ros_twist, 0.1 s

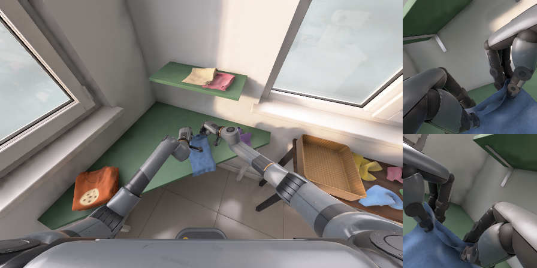R 668 -5 882, 25 43 -87, 74 49 46, 0, tips 16 37 125, 24 51 125, 6 50 125, -13 48 121. L 640 67 884, 50 -11 -86, -87 -11 -49, 0, tips 16 -36 124, 24 -50 125, 6 -52 126, -13 -48 121. Base. Head 0 50. Camera 127 0 1522, 64 0 -77, 0 -100 0

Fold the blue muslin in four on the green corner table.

right_twist: {linear: {x: 0.000, y: 0.003, z: -0.010}, angular: {x: 0.00, y: 0.00, z: 0.00}}
right_gripper: {position: 0.000}
right_thumb: {thumb_x: 0.000, thumb_y: 0.000, thumb_z: 0.000}
right_index: {index_x: 0.000, index_y: 0.000, index_z: 0.000}
right_middle: {middle_x: 0.000, middle_y: 0.000, middle_z: 0.000}
right_ring: {ring_x: 0.000, ring_y: 0.000, ring_z: 0.000}
left_twist: {linear: {x: 0.000, y: 0.000, z: 0.000}, angular: {x: 0.00, y: 0.00, z: 0.00}}
left_gripper: {position: 0.000}
left_thumb: {thumb_x: 0.000, thumb_y: 0.000, thumb_z: 0.000}
left_index: {index_x: 0.000, index_y: 0.000, index_z: 0.000}
left_middle: {middle_x: 0.000, middle_y: 0.000, middle_z: 0.000}
left_ring: {ring_x: 0.000, ring_y: 0.000, ring_z: 0.000}
cmd_vel: {linear: {x: 0.000, y: 0.000}, angular: {z: 0.00}}
head: {pan: 0.00, tilt: 0.00}
